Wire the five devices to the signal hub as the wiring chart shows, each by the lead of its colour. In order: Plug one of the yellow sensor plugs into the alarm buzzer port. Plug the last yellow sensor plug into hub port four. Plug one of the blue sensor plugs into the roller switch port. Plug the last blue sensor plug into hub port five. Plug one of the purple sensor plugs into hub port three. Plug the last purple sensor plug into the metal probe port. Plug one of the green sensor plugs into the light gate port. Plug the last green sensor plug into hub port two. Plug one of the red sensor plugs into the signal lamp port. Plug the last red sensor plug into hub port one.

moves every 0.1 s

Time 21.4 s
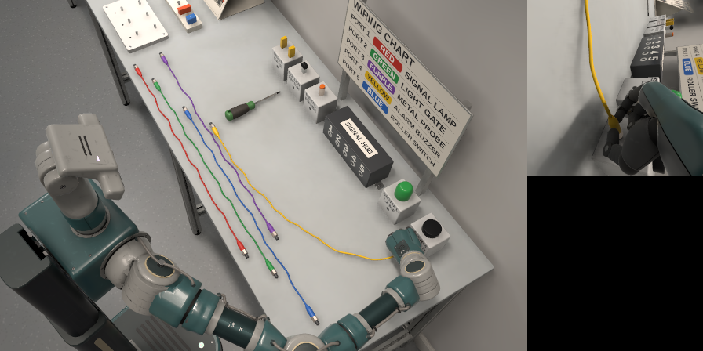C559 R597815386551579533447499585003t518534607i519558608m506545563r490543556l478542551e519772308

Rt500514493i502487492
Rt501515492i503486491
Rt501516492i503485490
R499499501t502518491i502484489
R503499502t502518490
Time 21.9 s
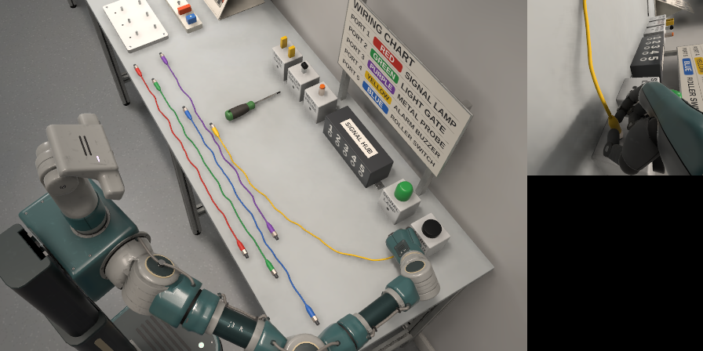C559 R597815386551579533447499585003t518534607i518558607m506545563r490543556l478542551e519772308

R507499504
R511499505i504483488
R513500506
R511500505
hold
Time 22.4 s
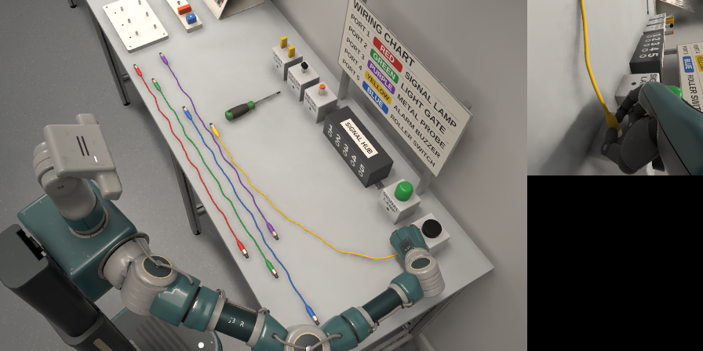C559 R600815388551580533446499584003t521534606i518558607m506545563r490543556l478542551e521773314

Rt499519489i503484491
hold
hold
R506500501
R507501501
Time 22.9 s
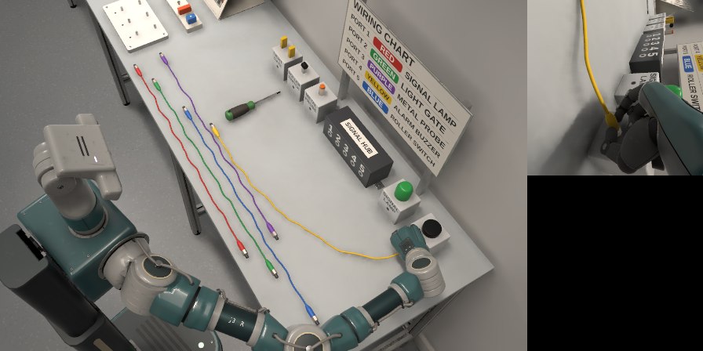C559 R600815388551579533446499584002t521535606i519559607m506545563r489543556l478542551e521773314

hold
hold
R502500500
R497499498
R496499498
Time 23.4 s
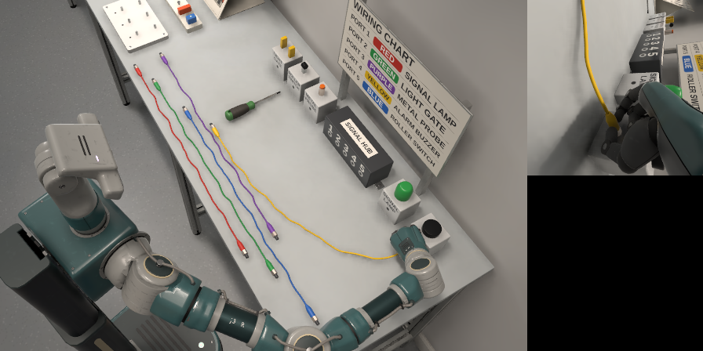C559 R600815388552579533447499585002t521535607i519559608m506545563r489543556l478542551e521773312

hold
hold
R497499500t500514492i502486492
Rt500505498i501495498
Rt500499500i501500500
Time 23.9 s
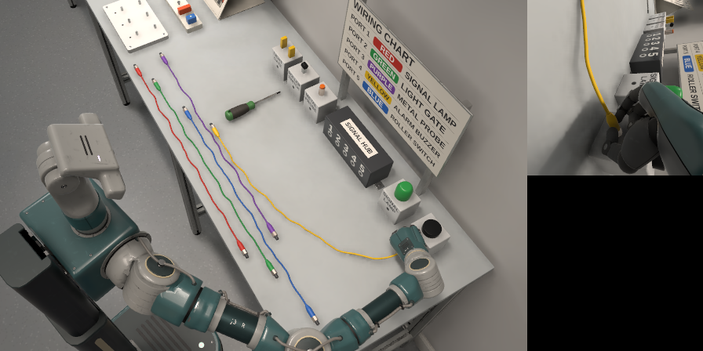C559 R600815388552579533447499585002t520535607i518559608m506545563r489543556l478542551e521773311

Rt501498500i501501500
Rt501497501i500502500
Rt501497501i500503499
Rt499495500i499506499m500499502r500499501l500499501
Rt498495500i499506500m500499505r500499502
